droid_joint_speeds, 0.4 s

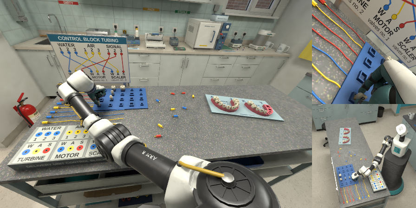R joints 66 -6 46 -30 -82 38, 714 -248 922, -5 -7 -100, 79 -61 0, 2, tips 15 32 124, 17 56 126, 6 43 71, -10 40 63, -21 39 57. Torso joints 276. Base. Head -46 35. Camera 101 -66 1385, 51 -58 -63, -71 -70 7

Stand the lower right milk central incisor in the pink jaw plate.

[0.11, 0.04, 0.14, 0.05, -0.21, -0.14, 1.00, 0.000, 0.000, 0.000, 0.000, 0.000, 0.000, 0.000, 0.000, -0.007, 0.000, 0.000, -0.007, -0.001, -0.001, -0.004, 0.000, 0.000, 0.000, 0.000, 0.00, 0.00]
